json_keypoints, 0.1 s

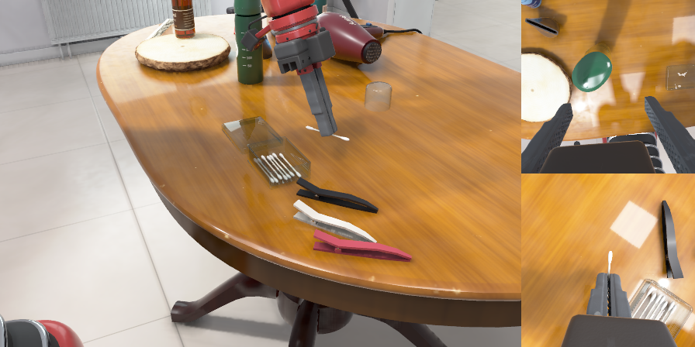R 697 -239 62, 19 -32 -93, -87 -50 -1, 1. L 683 107 297, 0 0 -100, 0 -100 0, 80. Camera 342 -860 422, 31 79 -53, 92 -38 -3
{"right": {"points": [673.8, -200.7, 173.4, 705.8, -233.8, 62.0, 687.5, -244.3, 61.9]}, "left": {"points": [683.0, 106.8, 416.9, 682.7, 57.0, 296.8, 682.8, 157.0, 296.9]}}

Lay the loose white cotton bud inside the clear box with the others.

{"right": {"points": [655.3, -189.3, 172.1, 679.1, -227.9, 60.6, 660.3, -234.5, 60.6]}, "left": {"points": [683.0, 107.0, 416.8, 682.8, 57.1, 296.8, 682.9, 157.1, 296.9]}}
